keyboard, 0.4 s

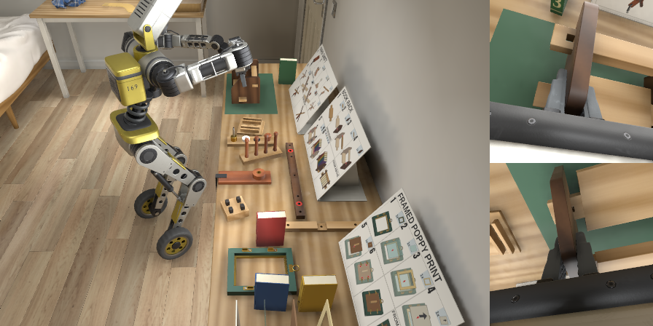R -2 938 1727, 20 98 0, -1 0 100, 14. L 2 957 1922, 71 70 -2, 1 -4 -100, 14. Base. Camera 1068, 0 65 76, 100 0 0

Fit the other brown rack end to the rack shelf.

R> w9 x14 L> x14
